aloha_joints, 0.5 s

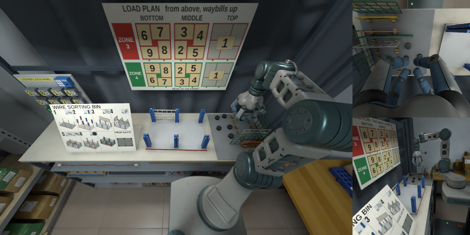R joints 52 -41 -6 110 -2 76 -54, 454 -177 1066, 1 1 -100, 70 72 1, 22, tips 0 -20 157, 21 0 157, 0 21 157, -21 0 157. Torso joints 584. Base. Camera 18 165 1552, 65 2 -76, 2 -100 0
[0.901, -0.723, -0.112, 1.922, -0.040, 1.328, -0.939, 0.14, 0.000, -0.020, 0.157, 0.021, 0.000, 0.157, 0.000, 0.021, 0.157, -0.021, 0.000, 0.157, 0.584, 0.000, 0.000, 0.000]

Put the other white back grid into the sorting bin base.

[1.102, -0.648, 0.001, 1.808, -0.011, 1.329, -1.253, 0.14, 0.000, -0.020, 0.157, 0.021, 0.000, 0.157, 0.000, 0.021, 0.157, -0.021, 0.000, 0.157, 0.583, 0.000, 0.000, 0.000]
